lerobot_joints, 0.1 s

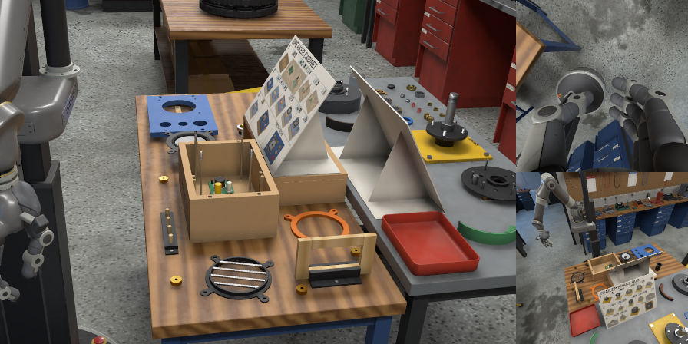R joints -53 33 -38 125 28 39 21, 466 147 1023, 0 1 -100, 72 -70 -1, 29, tips 0 -27 176, 30 25 178, 0 25 178, -30 25 178. Torso joints 917. Base. Camera 1362 425 1694, -87 12 -47, 11 99 5
{"j1.pos": -53.0, "j2.pos": 32.8, "j3.pos": -37.9, "j4.pos": 125.1, "j5.pos": 27.5, "j6.pos": 39.2, "j7.pos": 21.2, "grip.pos": 19, "thumb_x.pos": 0.0, "thumb_y.pos": -27.4, "thumb_z.pos": 175.6, "index_x.pos": 30.3, "index_y.pos": 25.1, "index_z.pos": 178.1, "middle_x.pos": 0.0, "middle_y.pos": 25.2, "middle_z.pos": 178.0, "ring_x.pos": -30.3, "ring_y.pos": 25.2, "ring_z.pos": 178.2, "t1.pos": 917.1, "forward.pos": 0.0, "left.pos": 0.0, "turn_left.pos": 0.0}

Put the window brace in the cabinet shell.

{"j1.pos": -53.1, "j2.pos": 32.7, "j3.pos": -37.9, "j4.pos": 125.2, "j5.pos": 27.6, "j6.pos": 39.0, "j7.pos": 21.3, "grip.pos": 20, "thumb_x.pos": 0.0, "thumb_y.pos": -28.0, "thumb_z.pos": 175.8, "index_x.pos": 30.3, "index_y.pos": 25.4, "index_z.pos": 178.2, "middle_x.pos": 0.0, "middle_y.pos": 25.6, "middle_z.pos": 178.1, "ring_x.pos": -30.3, "ring_y.pos": 25.6, "ring_z.pos": 178.3, "t1.pos": 917.1, "forward.pos": 5.3, "left.pos": 0.0, "turn_left.pos": 0.0}
